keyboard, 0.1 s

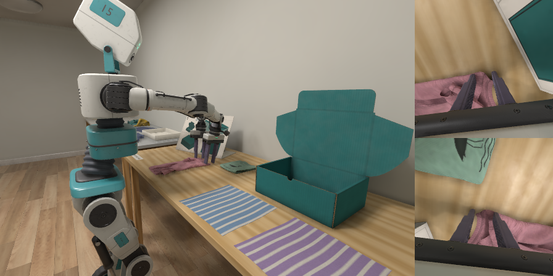R 11 382 1194, -17 98 2, -76 -12 -64, 44. L -51 383 1294, -6 99 -16, 88 13 45, 39. Base. Camera 405, 0 20 98, 100 0 0

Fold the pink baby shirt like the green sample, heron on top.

R> f2 L> f3
